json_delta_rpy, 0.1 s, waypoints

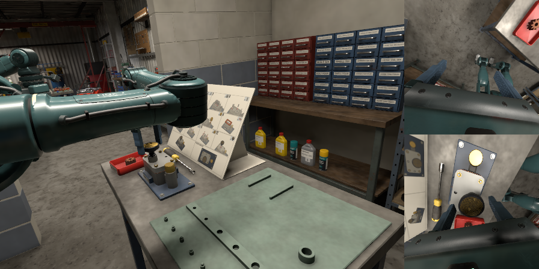R 461 -77 119, 0 0 -100, -99 -13 0, 76. L 337 319 214, 0 0 -100, 0 -100 0, 110. Base. Camera 11 -631 376, 75 57 -33, 58 -81 -10

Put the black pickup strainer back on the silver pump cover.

{"right": {"position": {"x": -3.5, "y": 0.1, "z": 18.6}, "rotation": {"roll": -0.3, "pitch": 0.2, "yaw": -0.3}, "grip": 1.00}, "left": {"position": {"x": 0.2, "y": -0.1, "z": 0.0}}, "base": {"forward": -0.1, "left": -0.1, "turn_left": 0.0}}
